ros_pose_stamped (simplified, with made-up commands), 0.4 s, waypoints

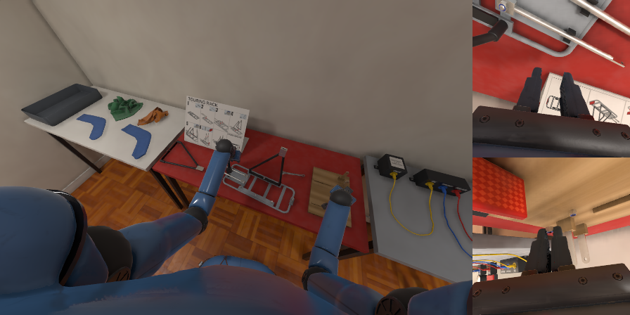R 552 -475 52, 53 -52 -67, 70 72 0, 9. L 650 109 86, 41 -14 -90, 10 99 -11, 29. Base. Camera 105 12 804, 61 10 -78, 17 -99 0
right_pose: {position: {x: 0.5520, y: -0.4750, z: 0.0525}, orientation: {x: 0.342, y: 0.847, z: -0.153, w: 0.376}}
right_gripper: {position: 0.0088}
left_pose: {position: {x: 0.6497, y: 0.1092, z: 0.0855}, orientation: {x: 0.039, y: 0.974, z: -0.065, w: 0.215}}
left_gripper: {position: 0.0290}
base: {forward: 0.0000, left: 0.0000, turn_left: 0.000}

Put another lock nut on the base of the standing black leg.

right_pose: {position: {x: 0.4943, y: -0.4123, z: 0.1081}, orientation: {x: 0.339, y: 0.848, z: -0.154, w: 0.376}}
right_gripper: {position: 0.0000}
left_pose: {position: {x: 0.6580, y: 0.0954, z: 0.0570}, orientation: {x: 0.311, y: 0.921, z: -0.139, w: 0.191}}
left_gripper: {position: 0.0002}
base: {forward: 0.0000, left: 0.0001, turn_left: 0.000}
